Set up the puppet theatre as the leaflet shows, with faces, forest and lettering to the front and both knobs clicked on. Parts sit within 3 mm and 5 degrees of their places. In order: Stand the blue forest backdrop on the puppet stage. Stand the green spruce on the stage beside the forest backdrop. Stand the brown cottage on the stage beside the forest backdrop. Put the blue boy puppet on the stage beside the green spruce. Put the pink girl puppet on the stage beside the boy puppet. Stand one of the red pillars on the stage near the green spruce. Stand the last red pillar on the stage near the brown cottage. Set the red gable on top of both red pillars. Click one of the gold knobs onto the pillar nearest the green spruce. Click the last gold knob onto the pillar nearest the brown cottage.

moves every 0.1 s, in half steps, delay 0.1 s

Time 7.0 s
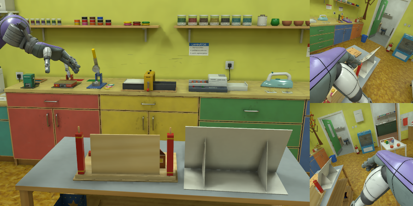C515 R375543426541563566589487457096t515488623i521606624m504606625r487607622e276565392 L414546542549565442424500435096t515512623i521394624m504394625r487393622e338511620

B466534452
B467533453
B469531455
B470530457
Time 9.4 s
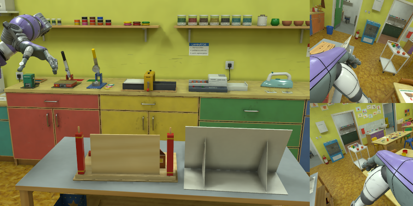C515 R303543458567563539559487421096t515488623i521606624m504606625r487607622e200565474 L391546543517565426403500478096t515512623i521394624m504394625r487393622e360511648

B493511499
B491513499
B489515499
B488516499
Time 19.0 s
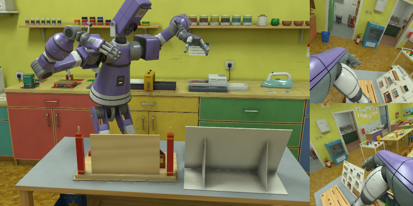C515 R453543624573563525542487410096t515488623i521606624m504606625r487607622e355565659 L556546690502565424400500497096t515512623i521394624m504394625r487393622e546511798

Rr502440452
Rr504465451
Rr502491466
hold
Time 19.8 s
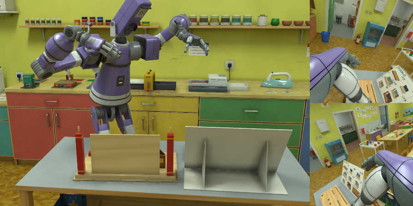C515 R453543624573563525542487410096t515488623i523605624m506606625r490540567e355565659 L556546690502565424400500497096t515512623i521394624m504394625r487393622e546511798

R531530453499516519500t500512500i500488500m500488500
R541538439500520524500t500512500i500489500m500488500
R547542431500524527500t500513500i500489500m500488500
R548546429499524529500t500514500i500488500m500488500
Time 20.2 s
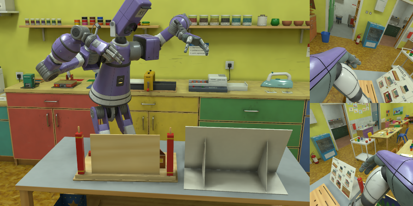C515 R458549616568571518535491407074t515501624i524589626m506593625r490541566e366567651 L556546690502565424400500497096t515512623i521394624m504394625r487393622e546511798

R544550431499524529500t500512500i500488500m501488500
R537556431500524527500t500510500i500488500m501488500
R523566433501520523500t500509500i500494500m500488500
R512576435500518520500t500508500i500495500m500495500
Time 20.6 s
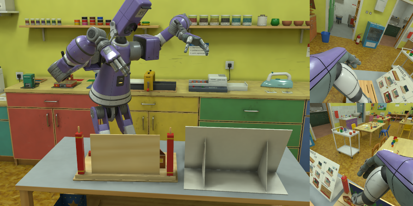C515 R468561598552585507517498402041t515518624i524572626m507576625r490541566e383566644 L556546690502565424400500497096t515512623i521394624m504394625r487393622e546511798

R501586437500516517500t500503500m500495500
R494590439500514514500t500503500
R493590441500512514500t500504499i500496499m500496499
R493594441500512514500t500501500i500499500m500499500
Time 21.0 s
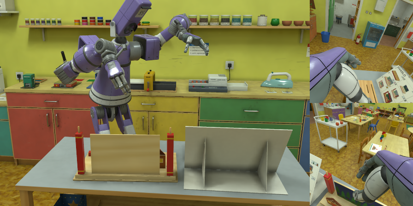C515 R469579584540591502506500400029t515524624i524568626m507568625r490541566e390569643 L556546689502565424400500497096t515512623i521394624m504394625r487393622e546511798

R493594448501512513500t500501500
R495590459500508510500i500502500
R497588473498506506500
R496584485e507536510
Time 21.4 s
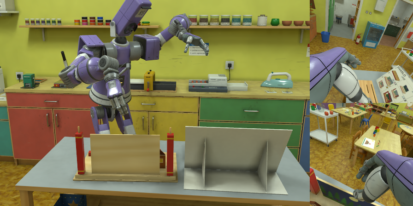C515 R468599573531595500498501400026t515526624i524567625m507567625r490541566e395574643 L556546689502565424400500497096t515512623i521394624m504394625r487393622e546511798

R498572496499502502500e503534510
R500554500
R500536500
R498518499
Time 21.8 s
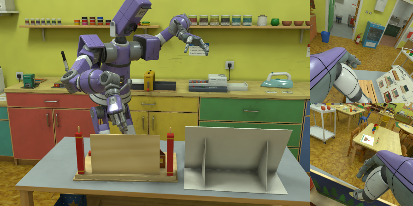C515 R467613571530595499497500400026t515526624i524567625m507567625r490541566e396580644 L556546689502565424400500497096t515512623i521394624m504394625r487393622e546511798

hold
hold
hold
R500504500
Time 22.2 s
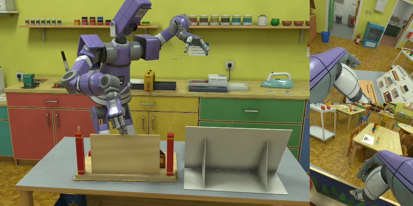C515 R467617571530595499497500400026t515526624i524567625m507567625r490541566e396581645 L556546690502565424400500497096t515512623i521394624m504394625r487393622e546511798

R500512500
R500524500
R500532500
R500532500
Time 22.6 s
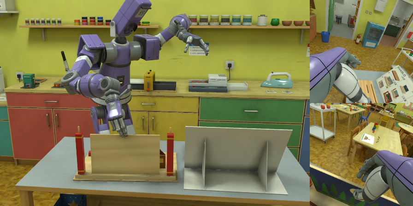C515 R467620571530595499496500400026t515526624i524567625m507567625r490541566e396582645 L556546690502565424400500497096t515512623i521394624m504394625r487393622e546511798

R500526500
R500520500
R500512500
hold
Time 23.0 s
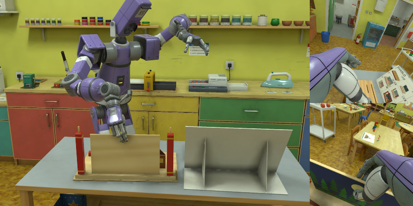C515 R467626571530595499497500400026t515526624i524567625m507567625r490541566e397584646 L556546690502565424400500497096t515512623i521394624m504394625r487393622e546511798

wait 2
Rt500505500i500496500m500495500
hold
Rt500505500i500496500m500495500
Rt500504500i500496500m500494500
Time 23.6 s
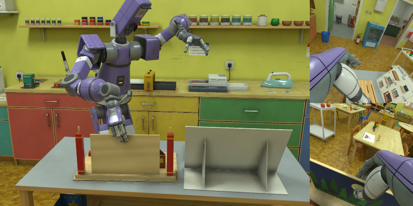C515 R467626571530595499497500400020t515529624i524565625m507564626r490541566e397584646 L556546690502565424400500497096t515512623i521394624m504394625r487393622e546511798

Rt500504500i500496500m500495500
Rt500504500i500496500m500494500
Rt500504500i500495500m500494500
Rt500504500i500496500m500494500
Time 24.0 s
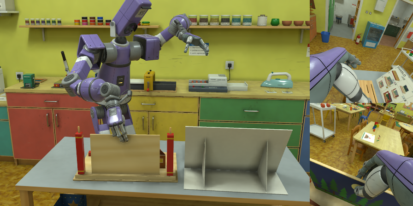C515 R467626571530595499497500400010t515534624i524560625m507558626r490541566e397584646 L556546690502565424400500497096t515512623i521394624m504394625r487393622e546511798

Rt500504500i500495500m500495500
Rt500499500i500495500m500499499
Ri500495500
R500502500t500504499i500499500m499497499
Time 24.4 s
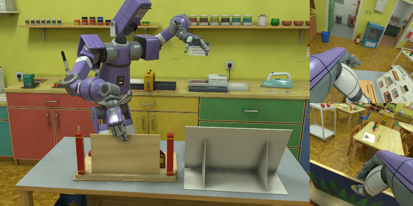C515 R467626571530595499497500400004t515535625i524556625m507554627r490541566e397584646 L556546690502565424400500497096t515512623i521394624m504394625r487393622e546511798

Rt502522492i498493496m499489495r500500498
Rt505539481i496485492m498481490r500500497
Rt507547471i494478488m497475484
Rm497475483r500500497
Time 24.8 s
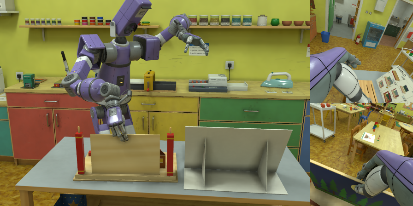C515 R467626571530595499497500400000t516537624i524553625m507553626r490541565e397584646 L556546690502565424400500497096t515512623i521394624m504394625r487393622e546511798

R500496500i494480489r500500497
R500490500
R500476500r500500497
R500460500
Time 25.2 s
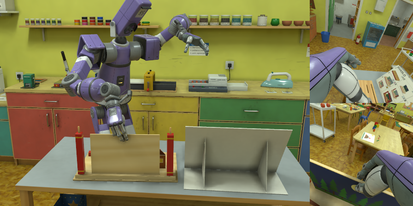C515 R467625571530595499497500400000t515538624i523552625m506553626r490541561e396584646 L556546689502565424400500497096t515512623i521394624m504394625r487393622e546511798

R499442502r500501497
R500426500
R500412500
R500410500t506544472i495478488r500501498
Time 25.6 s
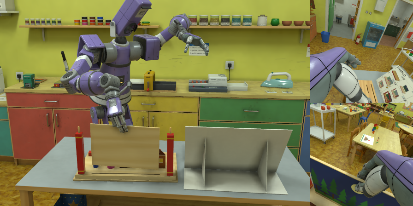C515 R467613571530595499497500400000t516538624i523553625m506552625r490541558e396580644 L556546689502565424400500497096t515512623i521394624m504394625r487393622e546511798

R499410504
R496408509
R492414519500504500500e499472494
R486420530500508500500
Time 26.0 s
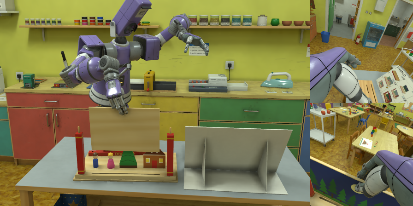C515 R467594572530595499496500400000t516538624i524553625m506552626r490542556e396571642 L556546689502565424400500497096t515512623i521394624m504394625r487393622e546511798

R484436533500508500500
R486456527500508500500
R490474517
R495490507
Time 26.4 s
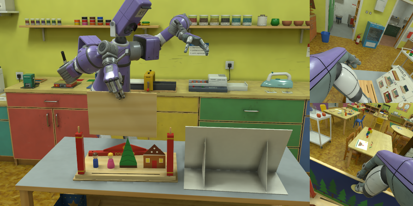C515 R464581577530595497491499400000t516538624i524553625m506552626r490542556e394567641 L556546690502565424400500497096t515512623i521394624m504394625r487393622e546511798

R499496502
hold
hold
B500501501
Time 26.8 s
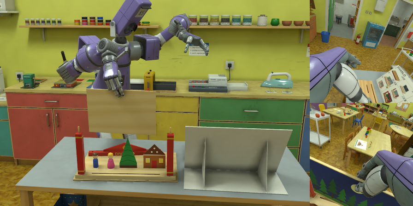C515 R463579579530595496490499401000t516538624i524553625m506552626r490542556e393567641 L556546689502565424400500497096t515512623i521394624m504394625r487393622e546511798

B503505505
B506510511
Rm497475482r500501500 B509515517
R507500500502500501500 B512520523
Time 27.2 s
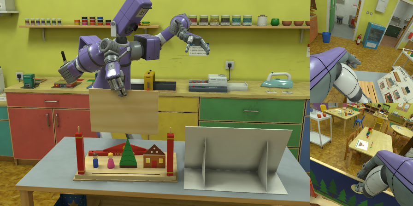C515 R467579579530595497491500400000t516538624i524553625m506552626r490542556e398567641 L558546691503565424400500496096t515512623i521394624m504394625r487393622e547511800

B514525527
R502498501 B516529531
B518532535
B519534537
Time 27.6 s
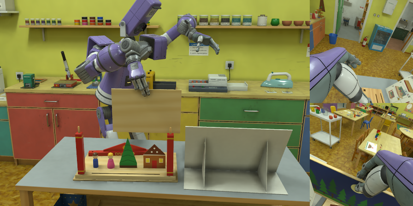C515 R494579583530595500499500400000t516538624i524553625m507552625r490543556e419566639 L575546702509565425401500488096t515512623i521394624m504394625r487393622e555511810

B520536539
B520536539
B521537540
B520535538
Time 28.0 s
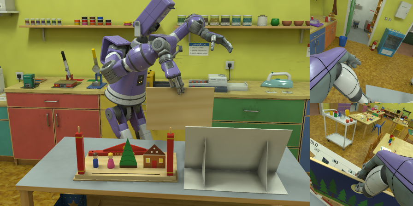C515 R532579593530595504511500401000t516538624i524553625m507552625r490543556e451566639 L599546721518565426403500476096t515512623i521394624m504394625r487393622e566511825

B519534536
B517532534
B515528531
B514524527
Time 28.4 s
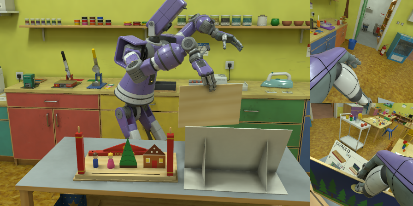C515 R563579604529596507521500402000t516538624i524553625m507552625r490543556e481566643 L617546738525565429406500467096t515512623i521394624m504394625r487393622e574511841

B512519522
B509514516
B505510511
Rt505544473i494479489 B502504505
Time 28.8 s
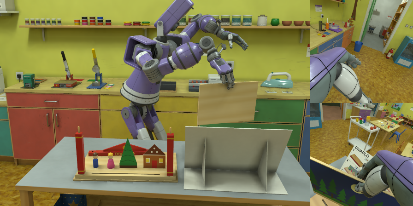C515 R588579616528596509529500404000t516538624i524553625m507552625r490543556e499566647 L630547754531565431409500459096t515512623i521394624m504394625r487393622e578511850

hold
hold
hold
hold
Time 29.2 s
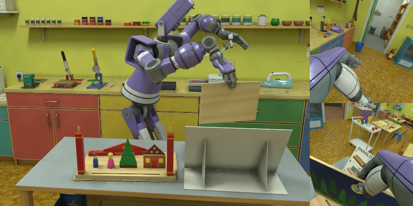C515 R589579617528595509530500405000t516538624i523553625m507552625r490543556e501566648 L631546756532565431409500458096t515512623i521394624m504394625r487393622e579511852

hold
hold
hold
R498518496499506502500
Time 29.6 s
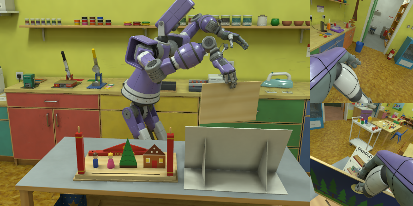C515 R590579618528595509530500405000t516538624i523553625m507552625r490543556e501566648 L631546756532565431409500458096t515512623i521394624m504394625r487393622e579511852

R497542493498514503500
R494570488495524504500t505543473m497474481
R492590487495530504500
R492600484495532504500
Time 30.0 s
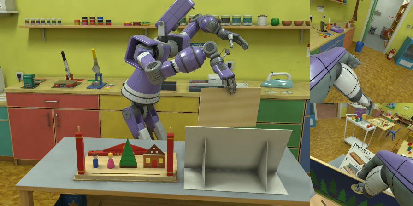C515 R589587616527596504520499402000t516538624i523553625m507552625r490543556e501570648 L631546756532565431409500458096t515512623i521394624m504394625r487393622e579511852

R492596484494530505500
R495580489495522504500
R496564495496514502500
R497542498499508502500
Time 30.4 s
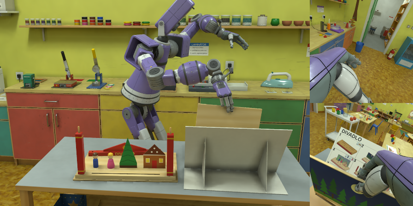C515 R588606613525597496500495400000t516538624i523553625m506552625r490543556e502578651 L631546756532565431409500458096t515512623i521394624m504394625r487393622e579511852

R498526499
R500508500
hold
hold
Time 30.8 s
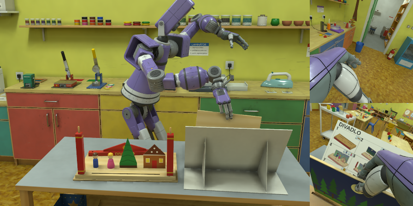C515 R587615612524597494495495400000t516538624i523553625m506552625r490543556e502580652 L631546756532565431409500458096t515512623i521394624m504394625r487393622e579511852

hold
R502504501498498499500
R503508502497496500500
R500506503t504543474
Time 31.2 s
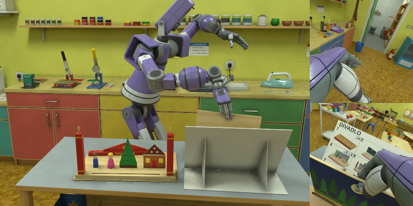C515 R587615612524597493496494400000t516538624i523553625m506552625r490543556e502580652 L631546756532565431409500458096t515512623i521394624m504394625r487393622e579511852

R500502503
R501502506
R500500510
R500500510
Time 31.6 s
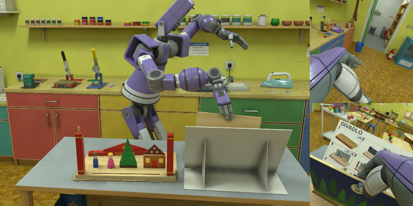C515 R588617613524597493497493400000t516538624i523553625m506552625r490543556e502581652 L631546756532565431409500458096t515512623i521394624m504394625r487393622e579511852

R500500510
R501498508
R501498506
R500500500
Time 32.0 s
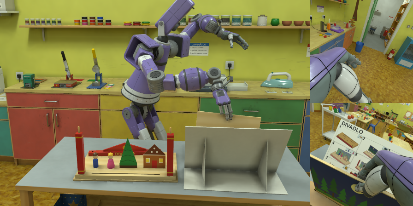C515 R588617615524597493497493400000t516538624i523553625m506552625r490543556e502581652 L631546756532565431409500458096t515512623i521394624m504394625r487393622e579511852

R501502496t503543474m497474480
R499500494
R498498499500502500500
hold
